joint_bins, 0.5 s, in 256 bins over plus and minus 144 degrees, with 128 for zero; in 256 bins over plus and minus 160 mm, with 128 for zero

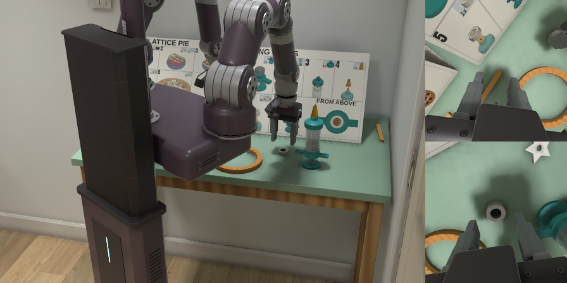R joints -19 38 43 72 0 27 1, 450 -57 857, -1 -1 -100, 30 -95 0, 54. L joints -12 21 29 122 -1 -15 -21, 415 112 950, 38 -9 -92, -53 -83 -14, 37. Torso joints 771. Base. Camera -810 -999 1679, 62 63 -47, 70 -71 -2

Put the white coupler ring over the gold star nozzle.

128 130 128 127 128 127 128 146 128 128 128 128 128 128 128 101 128 128 128 128
